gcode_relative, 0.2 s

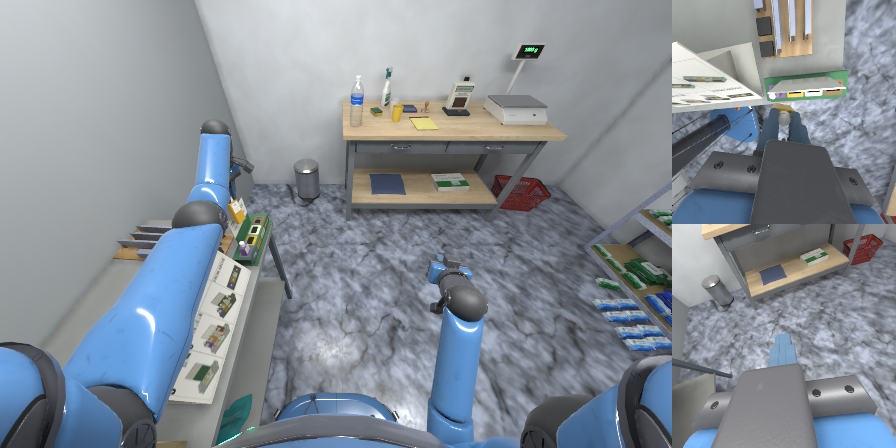R 495 -305 1029, 83 -18 -53, -21 -98 0, 0. L 709 384 1085, -12 14 -98, 94 -31 -16, 18. Base. Camera 110 0 1601, 68 1 -74, 1 -100 0

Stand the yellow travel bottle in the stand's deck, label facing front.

T2 G91 G1 X2.5 Y-13.7 Z-51.3 A6.1 B-3.6 C7.5 S13.8
